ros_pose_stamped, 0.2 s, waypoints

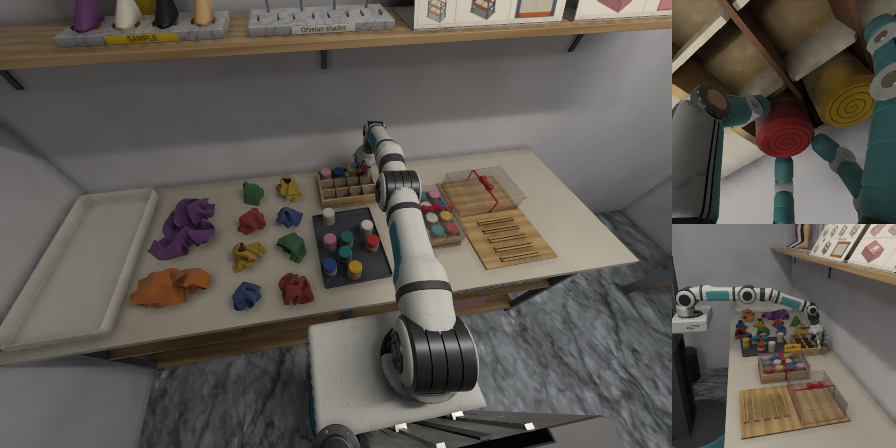R 877 -97 70, 28 0 -96, 96 0 28, 51, tips 0 -32 147, 93 -30 143, 20 27 147, -20 27 147, -93 -30 143. Base. Camera 17 175 854, 58 -9 -81, -16 -99 0
pose: {position: {x: 0.8766, y: -0.0969, z: 0.0698}, orientation: {x: 0.699, y: 0.701, z: 0.100, w: 0.100}}
gripper: {position: 0.0506}
thumb: {thumb_x: 0.0000, thumb_y: -0.0323, thumb_z: 0.1465}
index: {index_x: 0.0927, index_y: -0.0301, index_z: 0.1431}
middle: {middle_x: 0.0203, middle_y: 0.0272, middle_z: 0.1468}
ring: {ring_x: -0.0198, ring_y: 0.0271, ring_z: 0.1465}
little: {little_x: -0.0929, little_y: -0.0304, little_z: 0.1431}
base: {forward: 0.0000, left: 0.0000, turn_left: 0.000}

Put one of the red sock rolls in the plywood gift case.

pose: {position: {x: 0.8768, y: -0.0961, z: 0.0698}, orientation: {x: 0.698, y: 0.702, z: 0.099, w: 0.101}}
gripper: {position: 0.0540}
thumb: {thumb_x: 0.0000, thumb_y: -0.0343, thumb_z: 0.1465}
index: {index_x: 0.0924, index_y: -0.0305, index_z: 0.1437}
middle: {middle_x: 0.0218, middle_y: 0.0292, middle_z: 0.1468}
ring: {ring_x: -0.0213, ring_y: 0.0292, ring_z: 0.1465}
little: {little_x: -0.0930, little_y: -0.0305, little_z: 0.1430}
base: {forward: 0.0003, left: 0.0005, turn_left: 0.000}
